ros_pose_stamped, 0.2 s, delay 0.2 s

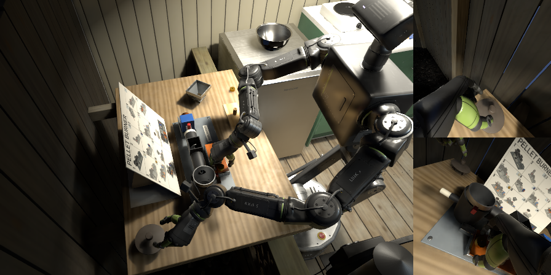R 515 72 51, -1 3 -100, 100 3 -1, 33, tips 10 10 124, 15 73 126, 6 44 74, -10 40 66, -22 40 58. L 756 327 109, 72 -27 -65, -33 -94 2, 35, tips 15 -12 124, 15 -81 125, 6 -44 74, -10 -40 66, -21 -39 60. Base. Camera 651 668 970, -8 -63 -77, -99 14 0
right_pose: {position: {x: 0.5155, y: 0.0724, z: 0.0512}, orientation: {x: -0.697, y: -0.716, z: -0.006, w: 0.015}}
right_gripper: {position: 0.0332}
right_thumb: {thumb_x: 0.0097, thumb_y: 0.0101, thumb_z: 0.1240}
right_index: {index_x: 0.0149, index_y: 0.0728, index_z: 0.1263}
right_middle: {middle_x: 0.0063, middle_y: 0.0437, middle_z: 0.0741}
right_ring: {ring_x: -0.0099, ring_y: 0.0402, ring_z: 0.0661}
right_little: {little_x: -0.0217, little_y: 0.0401, little_z: 0.0579}
left_pose: {position: {x: 0.7562, y: 0.3268, z: 0.1089}, orientation: {x: 0.895, y: -0.151, z: 0.413, w: 0.079}}
left_gripper: {position: 0.0352}
left_thumb: {thumb_x: 0.0148, thumb_y: -0.0123, thumb_z: 0.1243}
left_index: {index_x: 0.0151, index_y: -0.0814, index_z: 0.1253}
left_middle: {middle_x: 0.0065, middle_y: -0.0436, middle_z: 0.0739}
left_ring: {ring_x: -0.0098, ring_y: -0.0405, ring_z: 0.0659}
left_little: {little_x: -0.0210, little_y: -0.0388, little_z: 0.0597}
base: {forward: 0.0000, left: 0.0000, turn_left: 0.000}

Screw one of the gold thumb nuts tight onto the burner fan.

right_pose: {position: {x: 0.5151, y: 0.0726, z: 0.0508}, orientation: {x: -0.696, y: -0.718, z: -0.007, w: 0.014}}
right_gripper: {position: 0.0223}
right_thumb: {thumb_x: 0.0149, thumb_y: 0.0202, thumb_z: 0.1245}
right_index: {index_x: 0.0149, index_y: 0.0721, index_z: 0.1263}
right_middle: {middle_x: 0.0063, middle_y: 0.0432, middle_z: 0.0736}
right_ring: {ring_x: -0.0100, ring_y: 0.0405, ring_z: 0.0660}
right_little: {little_x: -0.0213, little_y: 0.0396, little_z: 0.0587}
left_pose: {position: {x: 0.7559, y: 0.3269, z: 0.1097}, orientation: {x: 0.895, y: -0.150, z: 0.413, w: 0.079}}
left_gripper: {position: 0.0349}
left_thumb: {thumb_x: 0.0148, thumb_y: -0.0121, thumb_z: 0.1243}
left_index: {index_x: 0.0152, index_y: -0.0812, index_z: 0.1253}
left_middle: {middle_x: 0.0065, middle_y: -0.0434, middle_z: 0.0735}
left_ring: {ring_x: -0.0099, ring_y: -0.0406, ring_z: 0.0656}
left_little: {little_x: -0.0207, little_y: -0.0387, little_z: 0.0597}
base: {forward: 0.0001, left: 0.0000, turn_left: 0.000}
